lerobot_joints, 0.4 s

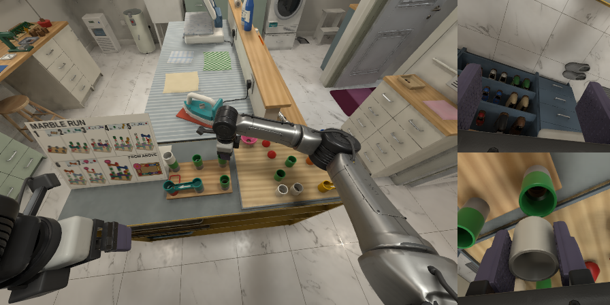R joints 72 29 -75 94 75 -97 0, 544 -115 139, 0 0 -100, 89 -46 0, 39. L joints 107 55 -79 142 116 -98 89, 300 205 339, 0 0 -100, 0 -100 0, 94. Torso joints 401. Base. Head -18 57. Camera 226 -21 657, 51 -17 -84, -31 -95 0
{"right_j1.pos": 72.0, "right_j2.pos": 28.8, "right_j3.pos": -75.2, "right_j4.pos": 94.4, "right_j5.pos": 74.8, "right_j6.pos": -97.2, "right_j7.pos": -0.3, "right_grip.pos": 41, "left_j1.pos": 107.3, "left_j2.pos": 55.4, "left_j3.pos": -79.0, "left_j4.pos": 141.5, "left_j5.pos": 116.2, "left_j6.pos": -97.5, "left_j7.pos": 88.9, "left_grip.pos": 100, "t1.pos": 401.1, "forward.pos": 0.0, "left.pos": 0.0, "turn_left.pos": 0.0, "pan.pos": -17.9, "tilt.pos": 57.5}

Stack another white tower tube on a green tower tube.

{"right_j1.pos": 74.7, "right_j2.pos": 14.9, "right_j3.pos": -77.1, "right_j4.pos": 80.4, "right_j5.pos": 73.8, "right_j6.pos": -96.0, "right_j7.pos": 0.1, "right_grip.pos": 31, "left_j1.pos": 107.4, "left_j2.pos": 55.4, "left_j3.pos": -78.9, "left_j4.pos": 141.5, "left_j5.pos": 116.3, "left_j6.pos": -97.5, "left_j7.pos": 88.9, "left_grip.pos": 100, "t1.pos": 400.6, "forward.pos": 0.0, "left.pos": -0.1, "turn_left.pos": 0.0, "pan.pos": -17.9, "tilt.pos": 57.5}
